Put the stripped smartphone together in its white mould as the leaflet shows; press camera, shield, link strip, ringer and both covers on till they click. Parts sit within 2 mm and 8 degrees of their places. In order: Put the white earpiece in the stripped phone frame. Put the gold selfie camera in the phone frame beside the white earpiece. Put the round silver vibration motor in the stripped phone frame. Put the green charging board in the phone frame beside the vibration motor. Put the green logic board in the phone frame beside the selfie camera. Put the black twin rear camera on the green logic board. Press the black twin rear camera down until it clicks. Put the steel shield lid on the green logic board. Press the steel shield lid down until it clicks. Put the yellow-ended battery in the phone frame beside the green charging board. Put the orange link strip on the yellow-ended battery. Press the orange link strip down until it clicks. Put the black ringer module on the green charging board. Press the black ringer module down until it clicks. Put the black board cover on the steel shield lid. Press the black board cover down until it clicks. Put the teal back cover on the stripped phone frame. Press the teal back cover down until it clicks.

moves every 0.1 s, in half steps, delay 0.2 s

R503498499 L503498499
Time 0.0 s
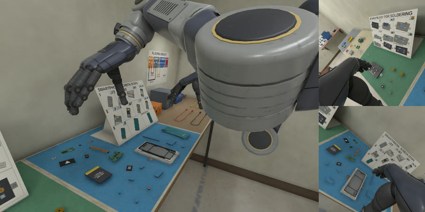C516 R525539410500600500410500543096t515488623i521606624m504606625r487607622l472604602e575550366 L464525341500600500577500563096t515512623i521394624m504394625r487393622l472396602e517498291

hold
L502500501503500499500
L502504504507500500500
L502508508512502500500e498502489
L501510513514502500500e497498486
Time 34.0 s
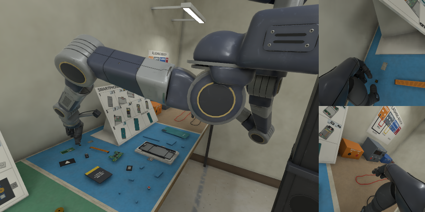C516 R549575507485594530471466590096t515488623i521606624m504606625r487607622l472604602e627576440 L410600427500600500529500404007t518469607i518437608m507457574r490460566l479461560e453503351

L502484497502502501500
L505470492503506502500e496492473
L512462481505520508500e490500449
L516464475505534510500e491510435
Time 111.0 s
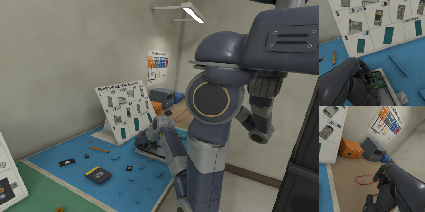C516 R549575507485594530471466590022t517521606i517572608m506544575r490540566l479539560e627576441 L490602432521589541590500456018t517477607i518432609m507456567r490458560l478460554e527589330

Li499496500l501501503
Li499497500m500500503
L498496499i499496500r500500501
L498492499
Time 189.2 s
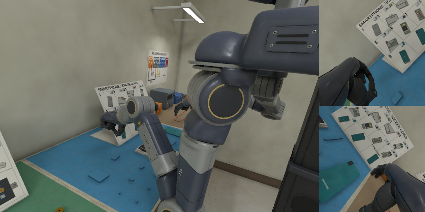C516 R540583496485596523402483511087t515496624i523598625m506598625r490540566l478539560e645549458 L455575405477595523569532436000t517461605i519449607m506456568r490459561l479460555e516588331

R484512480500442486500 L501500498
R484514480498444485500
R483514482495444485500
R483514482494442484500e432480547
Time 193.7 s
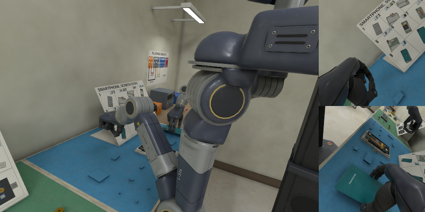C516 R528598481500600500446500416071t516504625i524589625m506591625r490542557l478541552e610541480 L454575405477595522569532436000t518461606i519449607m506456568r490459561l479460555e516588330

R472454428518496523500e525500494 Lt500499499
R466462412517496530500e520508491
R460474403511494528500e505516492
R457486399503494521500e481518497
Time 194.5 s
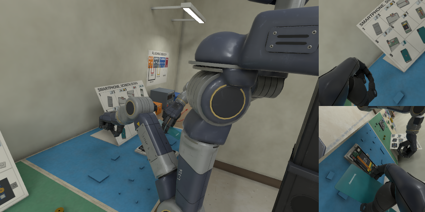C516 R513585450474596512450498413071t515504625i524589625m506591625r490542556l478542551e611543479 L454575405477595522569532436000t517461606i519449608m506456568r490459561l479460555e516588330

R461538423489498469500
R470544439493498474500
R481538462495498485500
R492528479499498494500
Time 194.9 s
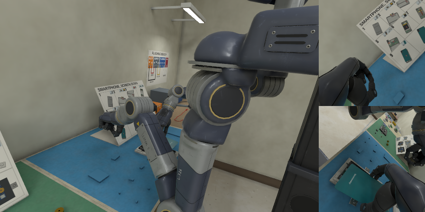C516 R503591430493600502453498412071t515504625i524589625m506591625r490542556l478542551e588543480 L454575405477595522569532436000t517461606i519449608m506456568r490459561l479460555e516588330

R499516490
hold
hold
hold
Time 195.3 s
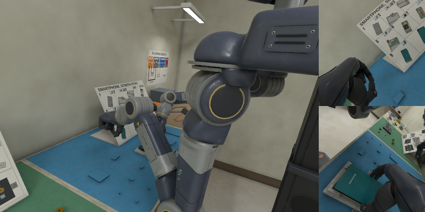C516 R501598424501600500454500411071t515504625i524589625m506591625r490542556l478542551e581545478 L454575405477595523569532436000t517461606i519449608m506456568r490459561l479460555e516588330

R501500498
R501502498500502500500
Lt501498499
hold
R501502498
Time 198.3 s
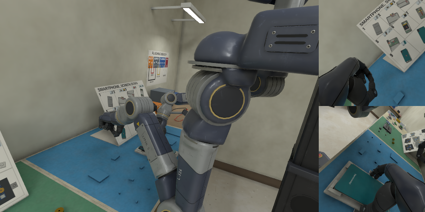C516 R501599424500600500454500411079t515500624i524593625m506594625r490540559l478541554e581546478 L454575405477595523569532436000t518461606i519449608m506456568r490459561l479460555e516588330

R507466511t500499500r500500502l500500503
R506476509r500500502
R503490502r500500502
Rr500500502l501500501
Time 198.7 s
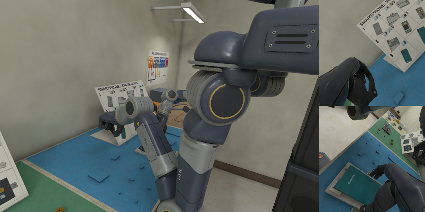C516 R502594426500600500454500411079t515500624i524593625m506594625r490540563l478540558e582543479 L454575405477595523569532436000t518461606i519449608m506456568r490459561l479460555e516588330

Rr500500502
Rt500504500i500496500m500496500
R502502497t500512500i500488500m500488500
R500504496i500488500m500488500 Lt500499499
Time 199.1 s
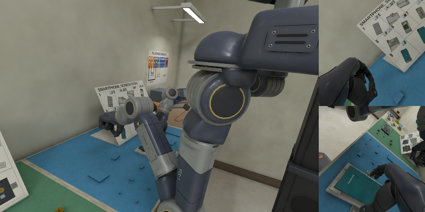C516 R502593426500600500454500411080t515499624i524593625m506594625r490540566l479539560e582542479 L454575405477595523569532436000t518461606i519449608m506456568r490459561l479460555e516588330

R500504496t500511500i500488500m500488500
R500504496t500509500i500495500m500495500
R499504494t500503500i500496500m500495500
R499504494t500503500i500498500
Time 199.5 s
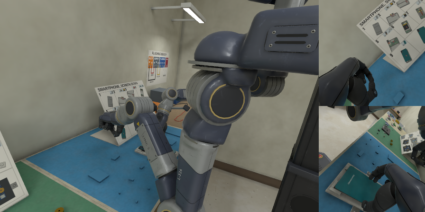C516 R502593426500600500454500411053t515512624i524579625m506580625r490540566l479539560e582543479 L454575405477595523569532436000t517461606i519449607m506456568r490459561l479460555e516588330

R500504496t500502500i500498500
R500504496t501515498i499492499m500493499r500500498l500500498
R500504496t500504500i500497500m500498500r500500499l500499500
R500504496t500498500i500501500m500501500r500500501l500500501
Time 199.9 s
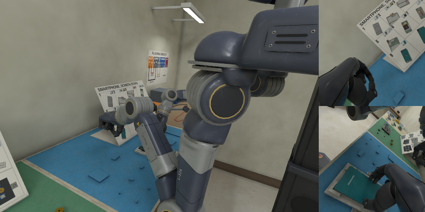C516 R501595425500600500454500411045t515517624i524576625m506576625r490540566l479539560e581543479 L454575405477595523569532436000t517461606i519449607m506456568r490459561l479460555e516588330

R499504494r500500501l500500501
R499504494
R500506496
R501508498
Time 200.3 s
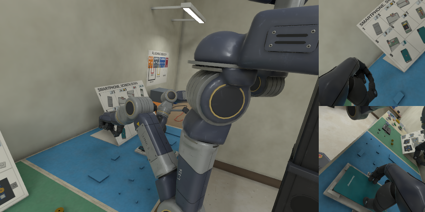C516 R501596424500600500454500411043t515518624i523575625m506576625r490540566l479539560e581544478 L454575405477595523569532436000t517461606i519449607m506456568r490459561l479460555e516588330

R503510499 Lt500498499
R502510501
R502510501 Lt500498500
Ri501501500
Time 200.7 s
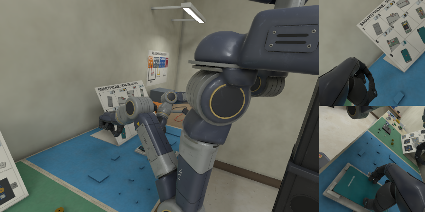C516 R501597424500600500453500412044t515517624i523576625m506576625r490540566l478539560e581545478 L454575405477595523569532436000t517461605i519449607m506456568r490459561l479460555e516588330

hold
Rm501501501
R503508499t500496501i500506501m501505501
R503498499t500486500i500516500m501516500 Lt500504501i499495501m500500501r500500501l500500501
R504486500t500474499i500527499m500528499 Lt499514502i498482501m500501504r500501503l500500502
R511478505500500504500t500471497i500532496m500536497e514488509 Lt498520501i497475500m500501504r500502503
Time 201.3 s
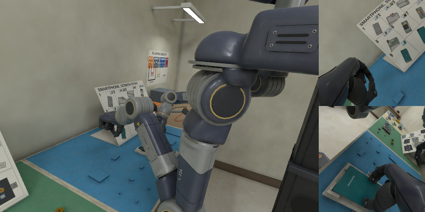C516 R501597424500600500453500412046t515516624i524577625m507577625r490540566l478539560e581545478 L454575405477595523569532436000t517461606i519449608m506456568r490459561l479460555e516588330

R521476511501502510500t500482498i500516498m499518499 Lt498517500i498479499m500501504r500501503l500500502
R535474522504506519500t500493499i500504500m500504501 Lt500511500i499490499m500500503r500500502l500500502
R551468532508510529500 Lt500504499
R565462543508516531500t500501500i500497501m500497501 Lr500499502l500500502
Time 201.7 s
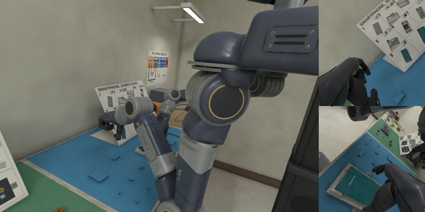C516 R504593426495600501452498412096t515486622i524609623m506611624r490540566l478539560e585543480 L454575405477595523569532436025t515480607i516424608m506457573r490461564l479460557e516588330

R575460550506522528500m500498500e645504481
R579460555505526518500e637494471 Ll500501501
R578462559503526507500e620486465
R577464561501526498500e602476463
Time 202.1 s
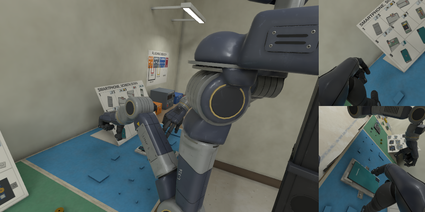C516 R518584436474596509442491419096t515487622i524603625m507606625r490540566l478539560e613545478 L454575405477595523569532436028t516483606i516423607m506457574r490460566l478460559e516588330

R576468560503528492500e590472462
R572474555503524492500e581476459
R564482548502520497500e569482454
R549492536503512499500
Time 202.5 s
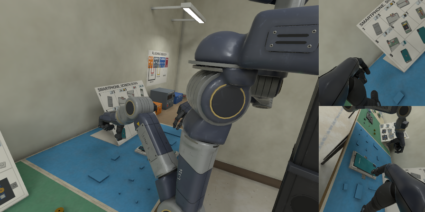C516 R534576450477596516426493433096t515487622i524603625m507606625r490540566l478539560e637541469 L454575405477595523569532436028t516483606i516423607m506457574r490460566l478461559e516588330

R531498522502506501500
R514500511
hold
hold
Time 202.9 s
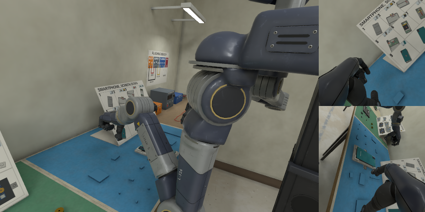C516 R544575457478596519421494439096t515487622i524603625m507606625r490540566l478539560e649539460 L454575405477595523569532436028t516483606i516423607m506457574r490460566l478461559e516588330

hold
hold
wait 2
L502500497
hold
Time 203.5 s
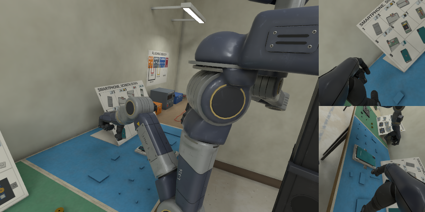C516 R544575457478596519421494439096t515487622i524603625m507606625r490540566l478539560e649539459 L454575405477595522569532436028t516483606i516423607m506457574r490460566l478461559e516588330

hold
hold
hold
hold
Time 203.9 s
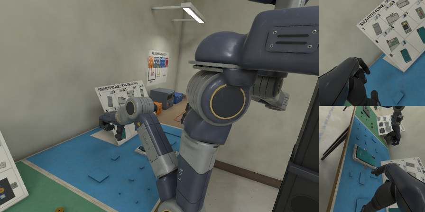C516 R544575457478596519421494439096t515487622i524603625m507606625r490540566l478539560e649539459 L454575405477595523569532436028t516483606i516423607m506457574r490460566l478461559e516588330

hold
hold
hold
hold
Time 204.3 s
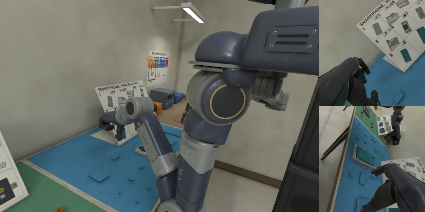C516 R544575457478596519421494439096t515487622i524603625m507606625r490540566l478539560e649539459 L454575405477595522569532436028t516483606i516423607m506457574r490460566l478461559e516588330

hold
hold
hold
hold
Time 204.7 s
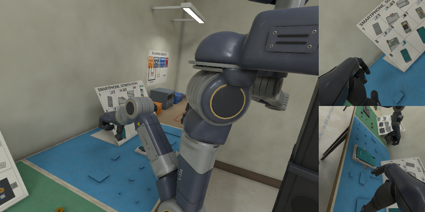C516 R544575457478596519421494439096t515487622i524603625m507606625r490540566l478539560e649539459 L454575405477595522569532436028t516483606i516423607m506457574r490460566l478461559e516588330

done
